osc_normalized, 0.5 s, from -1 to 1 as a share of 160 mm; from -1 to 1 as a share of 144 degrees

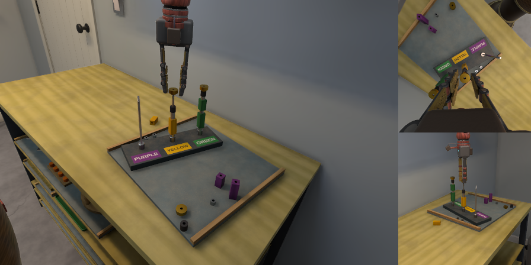R 640 -164 226, -1 0 -100, -53 85 0, 33. Base. Camera 107 -547 496, 74 40 -54, 51 -85 8

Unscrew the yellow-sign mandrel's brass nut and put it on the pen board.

[0.001, 0.002, 0.001, 0.000, 0.000, -0.165, 0.66, 0.000, 0.000, 0.000]
